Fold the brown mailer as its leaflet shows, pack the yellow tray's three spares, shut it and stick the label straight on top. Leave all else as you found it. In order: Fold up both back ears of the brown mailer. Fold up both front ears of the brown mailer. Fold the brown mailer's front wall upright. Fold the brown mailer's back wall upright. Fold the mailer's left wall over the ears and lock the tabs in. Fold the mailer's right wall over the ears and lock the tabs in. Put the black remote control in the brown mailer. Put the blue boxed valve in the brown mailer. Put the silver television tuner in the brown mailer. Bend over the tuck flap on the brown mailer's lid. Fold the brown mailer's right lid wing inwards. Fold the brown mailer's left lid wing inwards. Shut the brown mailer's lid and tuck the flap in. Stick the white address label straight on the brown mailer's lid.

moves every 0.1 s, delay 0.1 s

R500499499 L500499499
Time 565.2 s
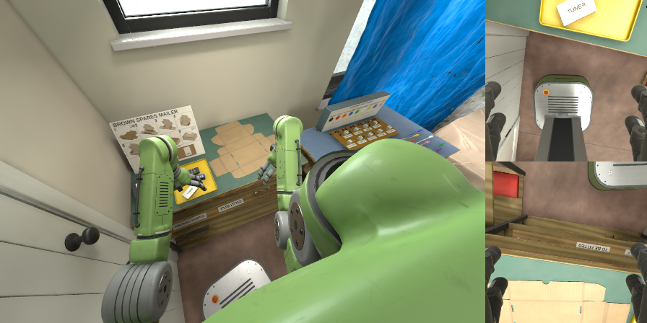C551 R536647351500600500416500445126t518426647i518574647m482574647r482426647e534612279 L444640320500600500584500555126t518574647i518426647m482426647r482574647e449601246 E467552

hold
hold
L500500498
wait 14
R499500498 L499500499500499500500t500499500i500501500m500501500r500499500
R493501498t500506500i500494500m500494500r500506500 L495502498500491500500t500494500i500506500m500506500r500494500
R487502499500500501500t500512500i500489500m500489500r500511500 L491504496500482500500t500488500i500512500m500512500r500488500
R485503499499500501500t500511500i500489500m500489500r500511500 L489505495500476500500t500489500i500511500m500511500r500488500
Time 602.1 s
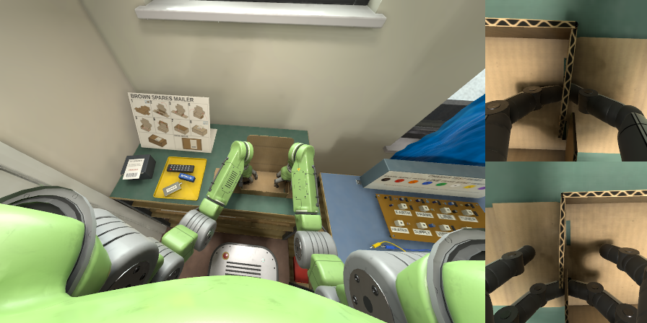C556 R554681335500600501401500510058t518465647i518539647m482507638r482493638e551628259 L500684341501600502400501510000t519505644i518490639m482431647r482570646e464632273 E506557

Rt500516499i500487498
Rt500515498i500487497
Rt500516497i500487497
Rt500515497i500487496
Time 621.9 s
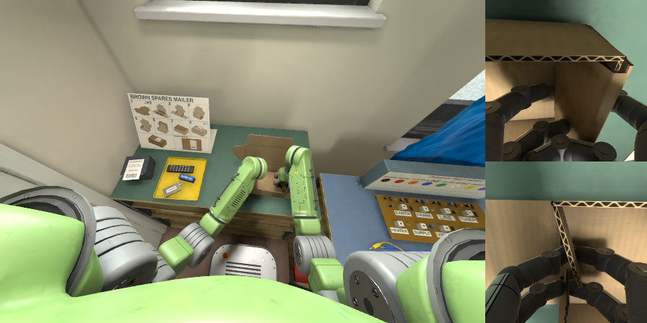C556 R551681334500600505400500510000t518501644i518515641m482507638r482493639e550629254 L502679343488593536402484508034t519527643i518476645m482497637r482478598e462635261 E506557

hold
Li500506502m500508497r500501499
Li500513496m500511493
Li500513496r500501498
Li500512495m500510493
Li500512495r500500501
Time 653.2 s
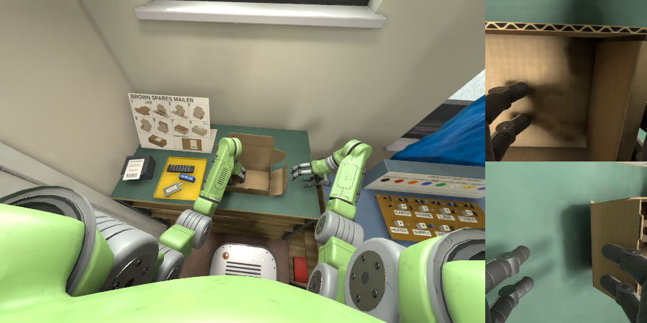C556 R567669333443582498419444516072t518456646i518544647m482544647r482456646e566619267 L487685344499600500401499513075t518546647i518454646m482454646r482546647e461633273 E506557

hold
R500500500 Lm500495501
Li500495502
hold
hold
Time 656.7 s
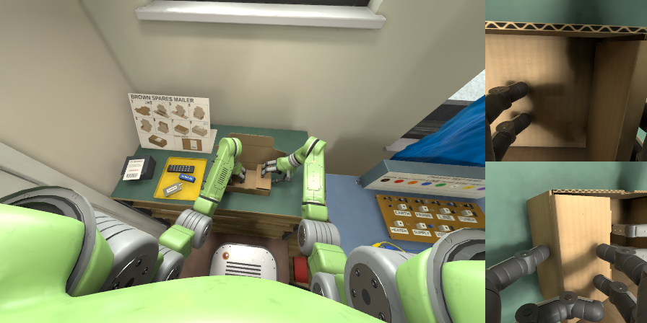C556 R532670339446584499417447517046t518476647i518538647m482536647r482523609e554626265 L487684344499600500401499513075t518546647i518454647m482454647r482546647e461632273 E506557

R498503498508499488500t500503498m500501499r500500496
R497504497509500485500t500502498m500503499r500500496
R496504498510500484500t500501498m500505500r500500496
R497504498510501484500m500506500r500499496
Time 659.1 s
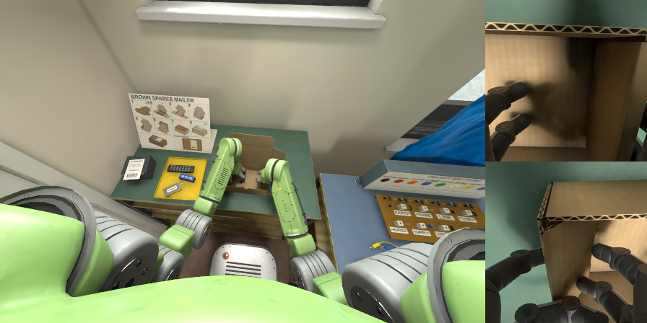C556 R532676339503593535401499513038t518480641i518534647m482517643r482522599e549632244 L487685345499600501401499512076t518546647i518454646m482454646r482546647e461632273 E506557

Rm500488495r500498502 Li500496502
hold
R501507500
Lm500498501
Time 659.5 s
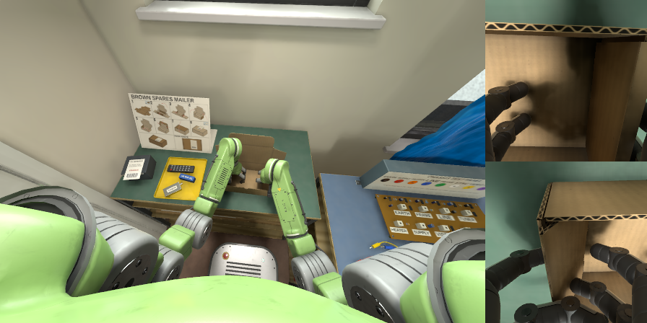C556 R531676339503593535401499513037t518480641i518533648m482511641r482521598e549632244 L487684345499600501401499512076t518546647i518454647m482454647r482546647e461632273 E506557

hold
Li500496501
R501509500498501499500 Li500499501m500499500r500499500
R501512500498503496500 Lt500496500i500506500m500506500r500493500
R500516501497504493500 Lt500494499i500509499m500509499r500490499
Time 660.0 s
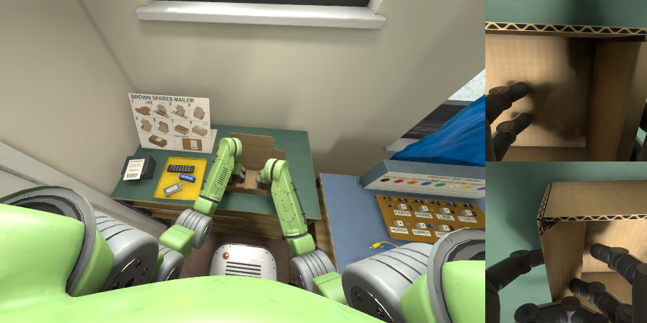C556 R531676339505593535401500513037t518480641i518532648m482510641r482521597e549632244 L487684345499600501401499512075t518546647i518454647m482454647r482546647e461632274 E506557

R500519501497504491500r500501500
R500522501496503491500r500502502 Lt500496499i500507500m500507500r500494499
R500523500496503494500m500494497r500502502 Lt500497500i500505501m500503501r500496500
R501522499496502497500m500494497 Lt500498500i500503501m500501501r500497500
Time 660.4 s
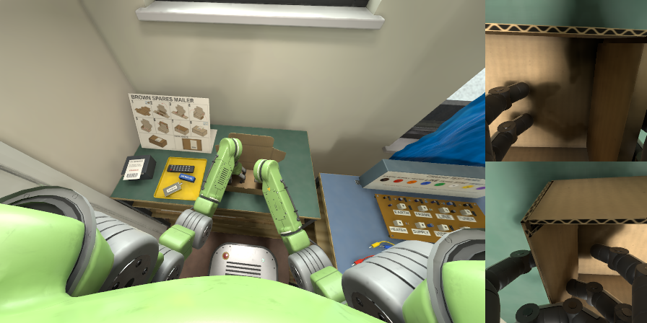C556 R531678340517592535402511518037t518480641i518532648m482507639r482522594e546632248 L487685345499600501401499512073t518545647i518455646m482457646r482544647e461632274 E506557

R502521499m500494497r500499506 Lm500500501r500498500
R503518498m500493496r500498507 Lt500499500i500502501m500499501
R503513498m500493496r500496509 Lr500499500
R504507498496500503500 Li500501501m500498501
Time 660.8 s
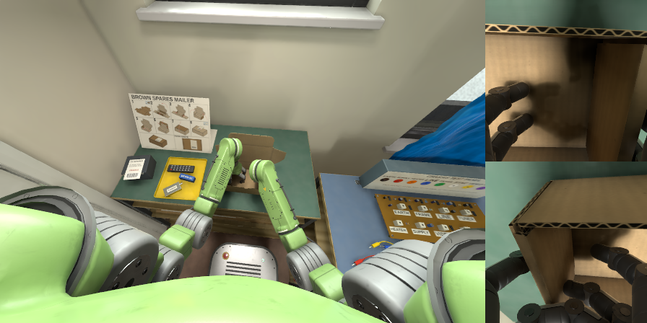C556 R531678341522591535403516520038t518479641i518532648m482504638r482523593e546632249 L487685345499600501401499512074t518545647i518455646m482457646r482545646e461632274 E506557

R505501498497499506500 Lm500499501
R506498498499498508500m500494497r500499504
R506498498500498509500m500494496r500499504 Li500502501m500501501r500498500
R506500499500498507500m500493496r500499504
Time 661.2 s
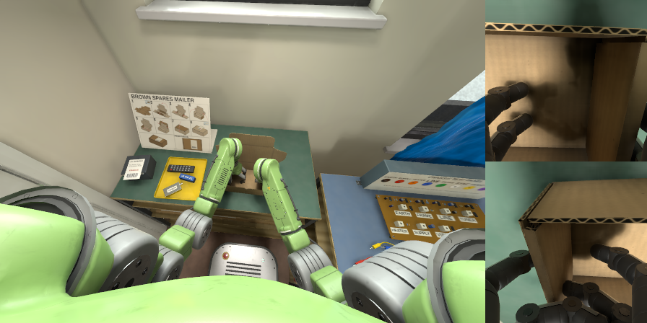C556 R532677339516593533402511517037t518479641i518532648m482503637r482522597e548632246 L488684344499600500401499513074t518545647i518455646m482456646r482545646e461632273 E506557

R504501499t500501500m500492495
Rt500501499m500492495r500498504
Rr500497503 Lm500500501r500499500
hold
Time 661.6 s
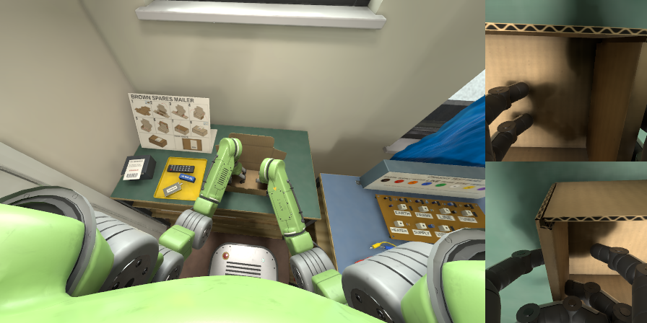C556 R532677339510594534401505515036t518481641i518532648m482504638r482523598e548632245 L487685344499600501401499513074t518545647i518455646m482457646r482545646e461632273 E506557

Rt500514499i500491500m500489493r500499499
Rt500516496i500487497r500499499
Ri500487497
Ri500487496m500487492r500499502
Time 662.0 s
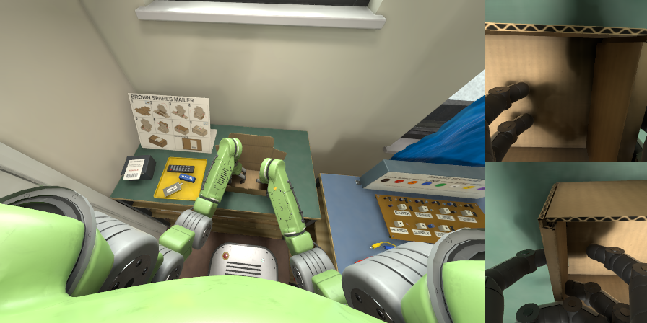C556 R533677339510594534401506514024t518485641i518526647m482505638r482522596e548632245 L487685344499600501401499513074t518545647i518455646m482457646r482545646e461632273 E506557

Ri500487496r500499505
Rt500510496i500488495r500499506
Ri500488495r500498507
R501502500i500488494r500497507
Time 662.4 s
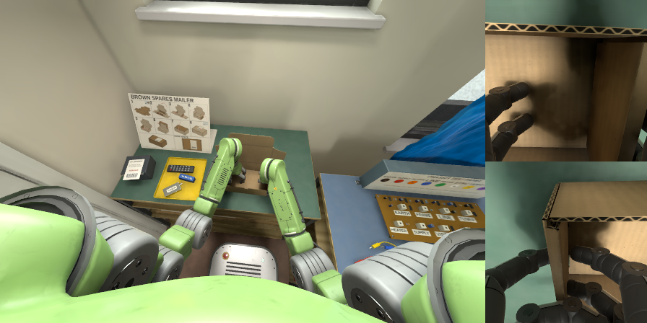C556 R533677339510594534401506514008t518486641i518510642m482506638r482522597e548632245 L487685344499600501401499513074t518545647i518456646m482457646r482545646e461632273 E506557

hold
Ri500489494r500499500
Rr500499499
Rr500498498
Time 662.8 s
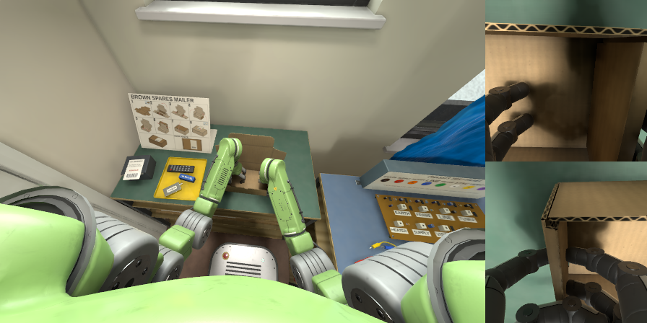C556 R533677339510594534401506514004t518486642i518506640m482505638r482522597e548632245 L487685344499600501401499513074t518545647i518455646m482457646r482545646e461632273 E506557

hold
Rr500499501
Rr500500503
R500503500500502500500
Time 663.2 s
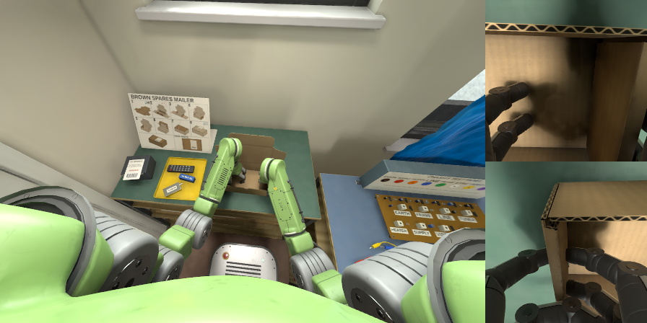C556 R532677339510594534401506514004t518486642i518506640m482505638r482521595e548632245 L487685344499600501401499513074t518545647i518455646m482457646r482545646e461632273 E506557

R499505501499502498500
R499507501499502497500r500500502
R500510501499503495500r500501503
R500513501498503495500i500491495m500488493r500501504
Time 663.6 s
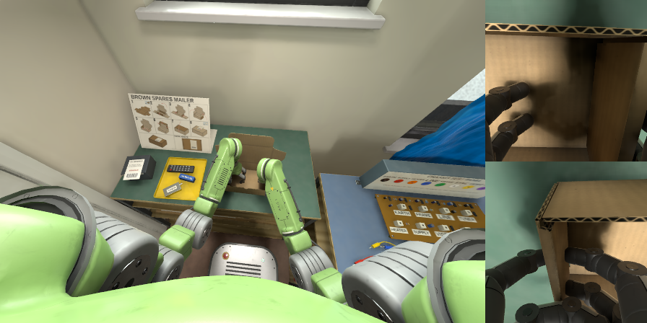C556 R532677339515593534402510516004t518485642i518505639m482504638r482522596e547632247 L487685345499600501401499512074t518545647i518455646m482457646r482545646e461632273 E506557

R500516501498503496500
R500519500498503497500m500488493r500499505
R501522500r500498506
R501523500
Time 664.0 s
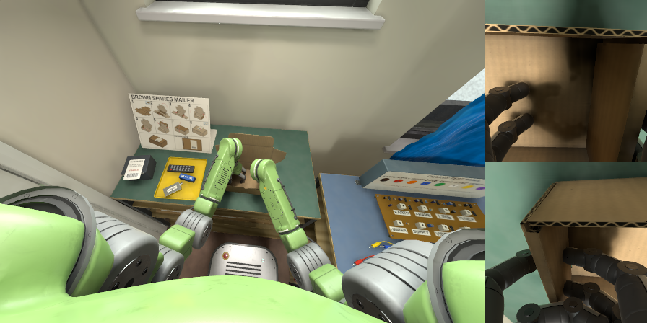C556 R532678340523592533403517519004t518483642i518503638m482503637r482523596e546632249 L487685345499600501401499512074t518545647i518455646m482457646r482545646e461632274 E506557

R502525499
R502524499r500499503
Rr500499504
Rr500499506
Rr500499506
hold
Rt500486500i500510503m500511505r500498506
Rt500487501i500511505
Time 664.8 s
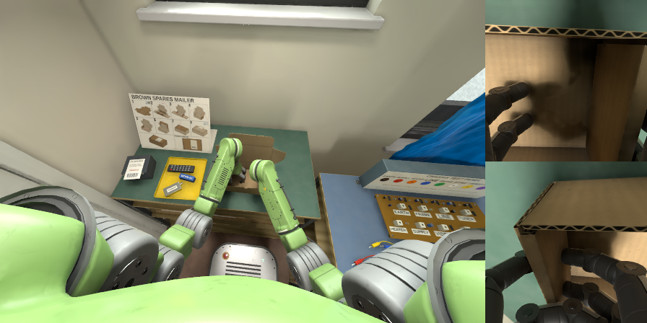C556 R532679341523591534403517519004t518483643i518502637m482502636r482522594e546632250 L487685345499600501401498512074t518545647i518455646m482457646r482545646e461632275 E506557

Rt500491498i500512505m500512505
R503523498t500498498i500512504m500512504r500499506
Rt500503499i500512503m500512504
Rt500504500i500511502m500512503
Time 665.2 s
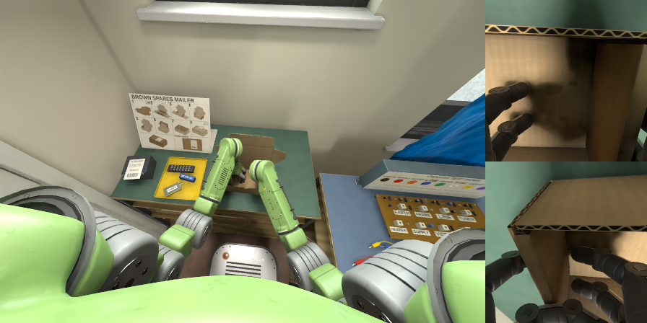C556 R532679341523591535403517520026t518471642i518513642m482513641r482521593e546632249 L487685345499600501401499512074t518545647i518455646m482457646r482545646e461632274 E506557

Ri500511502m500511502r500499506
Rt500502501i500510501m500510501
Ri500508500m500508500
Rm500505500r500499506
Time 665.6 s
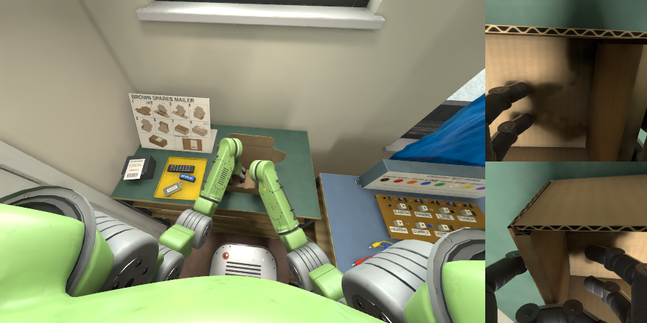C556 R532679341523591535403516520037t518475641i518528645m482528645r482521592e546632249 L487685345499600501401499512074t518545647i518455646m482457646r482545646e461632274 E506557

Ri500502500
Rt500501499
Rr500499506
R503514497496498505500
R502499497497496512500t500501499 L498509499499501503500
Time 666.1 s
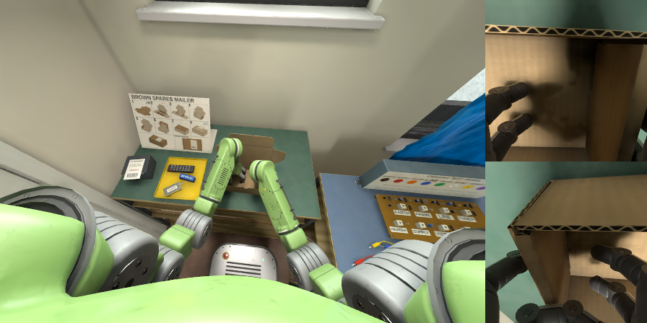C556 R532679341523591535403516520040t518476641i518533645m482533645r482521591e546632249 L487685345499600501401499512074t518545647i518455646m482457646r482545646e461632274 E506557

R502484496496496514500r500499506e505492495 L497506498e500502498
R502471497493497511500t500500499r500499507 L497499498
R500466499489498507500t500501499i500500501m500500501r500501504 L498486498t501500500i500501500m500499500r500500501
R499467500485499504500t500501498r500501501 L499468498
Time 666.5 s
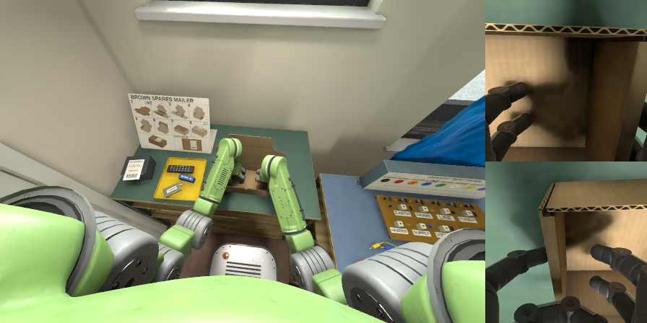C556 R531674338507595531401503515039t518477641i518533645m482533645r482520596e547630247 L487685344499600500401498513074t518545647i518454646m482456646r482545646e461633272 E506557

R499474500487500502500t500502498i500500501m500500501 L498456499500501500500
R499487499m500500501r500501498 L495454499500501498500t499501500i500499500m500499500r500501499
L495464499499500497500t499501500
L498482499
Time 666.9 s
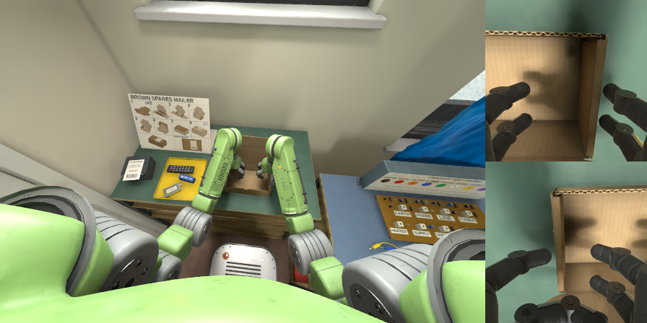C556 R531663337502599515401500513038t518479638i518533646m482533646r482521599e546623256 L486671343498600501401498514073t519545647i518456646m482455646r482545647e461628273 E506557

hold
hold
hold
hold
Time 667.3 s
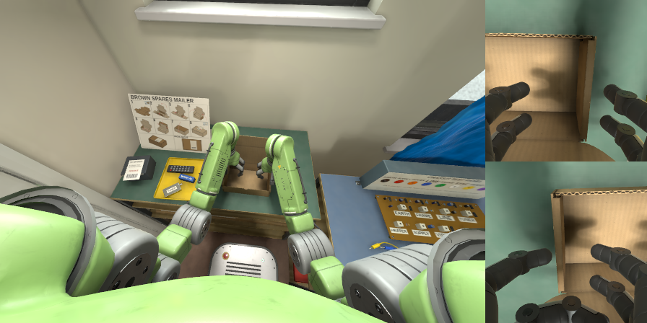C556 R531663337502599514401500513037t518480638i518533646m482533646r482522598e546623256 L485664343500600500401500513074t518545647i518455646m482455646r482546646e461625274 E506557

L499500499
R500500498
hold
hold
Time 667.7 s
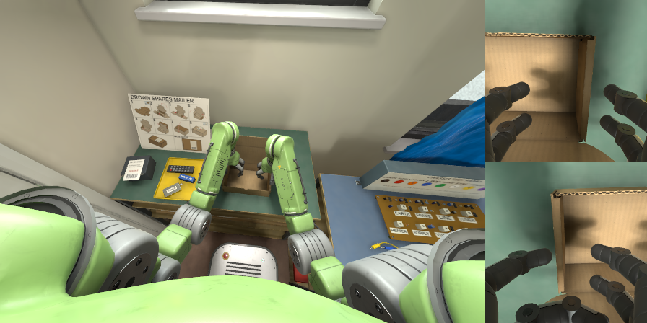C556 R531663337502599514401500513037t518480638i518533646m482533646r482522598e546623256 L485664343500600500401500513074t518545647i518455646m482455646r482546646e461625274 E506557

hold
Lt500502501i500498501m500498501r500501501
Lt500509502i500491502m500491502r500508502
Lt500515502i500481502m500482502r500518502
Lt500521500i500479500m500478500r500521500
Lt500517499i500481498m500480498r500520498
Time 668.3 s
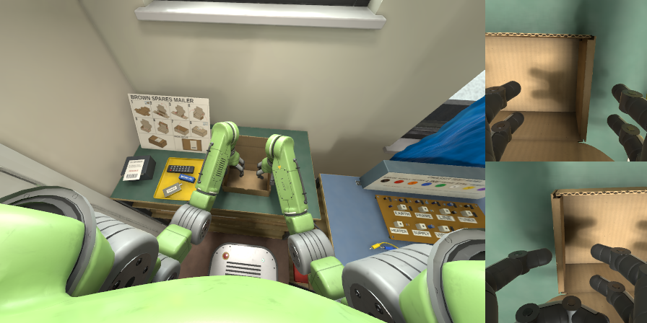C556 R531663337502599514401500513037t518480638i518533646m482533646r482522598e546623256 L485664343500600500401500513101t518558649i518441649m482442649r482558649e461625274 E506557

Lm500488498r500512498e499497498
Lt500507498i500494499
hold
Lt500502499
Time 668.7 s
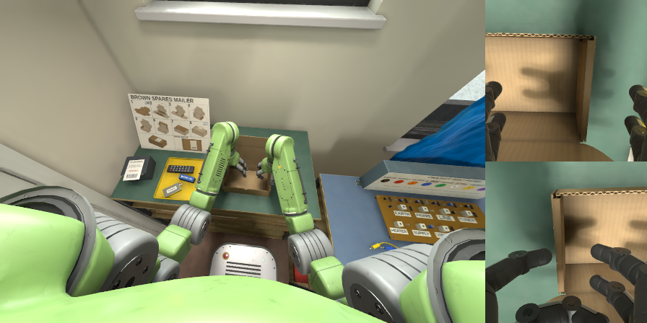C556 R531663337502599514401500513037t518480638i518533646m482533646r482522598e546623256 L485664343500600499401500513126t518572647i518427647m482426647r482574647e461625274 E506557

Rt500498502i500502501m500502501r500499505
Rt500487507i500512503m500512503r500487528
Rt500466511i500525503m500525503r500457549
Rt500457507i500531501m500534500r500424545
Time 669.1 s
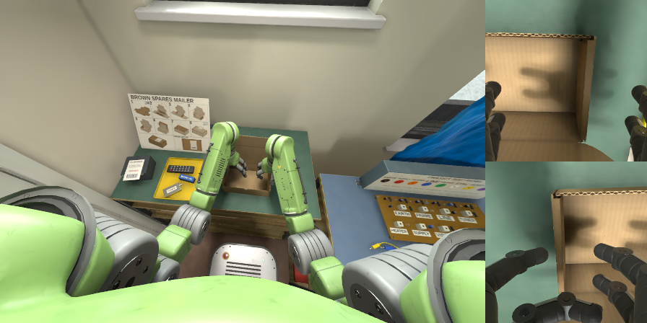C556 R531663337502599514401500513053t518471643i518540648m482540649r482517615e546623256 L485664343500600500401500513126t518574646i518426647m482426647r482574646e461625274 E506557

Rt500464501i500529497m500529497r500425524
Rt500478497r500446502
Ri500509498r500470494
hold
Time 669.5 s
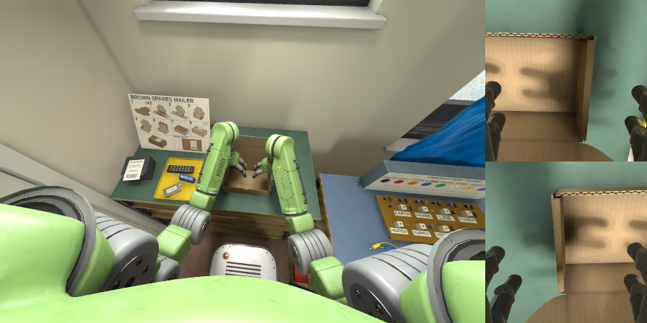C556 R531663337502599514401500513125t518430648i518571647m482572647r482441651e546623256 L485664343500600500401500513126t518574646i518426647m482426647r482574646e461625274 E506557

hold
R503492496501493501500t500510500i500494500m500495500r500504499 L492499498500506500500t500493500i500506500m500506500r500494500
R507485494502486502500t500514500i500488500m500489500r500511500 L484498497500512500500t500488500i500511500m500512500r500489500
R510482492503482503500t500512500i500489500m500489500r500511500 L478497497500515500500t500488500i500511500m500511500r500488500
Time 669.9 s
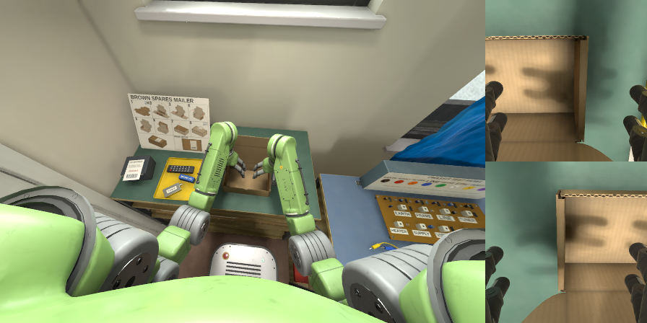C556 R532661336500599515400499506122t518432647i518570647m482570647r482431647e546623255 L482664343500600499402500519124t518570647i518430647m482430647r482570647e460625273 E506557

R511481492504480503500t500508499i500490499m500489499r500511499 L475497497500518500500t500491500i500510499m500510499r500489499
R511480492504479503500t500505500i500489500m500489500r500511500 L473497497500520500500t500494500i500511500m500511500r500489500
R512479492504478503500t500504500i500489500m500489500r500511500 L472497497500521500500t500495500i500511500m500511500r500488500
R512479493504478503500t500505500i500488500m500488500r500511500 L470498498501521501500t500495500i500512500m500512500r500487500
